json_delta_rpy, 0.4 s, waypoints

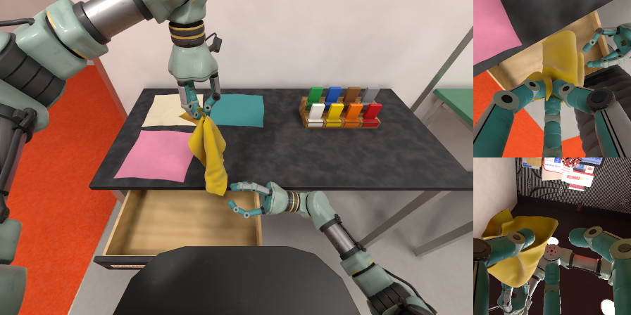R 413 4 909, 7 98 18, -93 0 37, 43, tips 0 -29 147, 25 15 147, -25 15 147. L 501 84 1129, 0 0 -100, 4 -100 0, 2, tips 0 8 147, 6 -6 148, -10 -5 148. Base. Head 0 49. Camera 104 -1 1418, 66 0 -75, 0 -100 0

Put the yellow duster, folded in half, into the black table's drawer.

{"right": {"position": {"x": 1.3, "y": 44.0, "z": 6.9}, "thumb": {"thumb_x": 0.0, "thumb_y": 0.2, "thumb_z": 0.2}, "index": {"index_x": 0.3, "index_y": 0.3, "index_z": 0.1}, "middle": {"middle_x": 0.4, "middle_y": 0.2, "middle_z": 0.1}}, "left": {"position": {"x": 0.0, "y": 0.3, "z": 0.0}, "grip": 0.25, "thumb": {"thumb_x": 0.0, "thumb_y": -27.6, "thumb_z": -18.8}, "index": {"index_x": -32.4, "index_y": 21.3, "index_z": -29.8}, "middle": {"middle_x": 34.1, "middle_y": 19.1, "middle_z": -29.7}}}
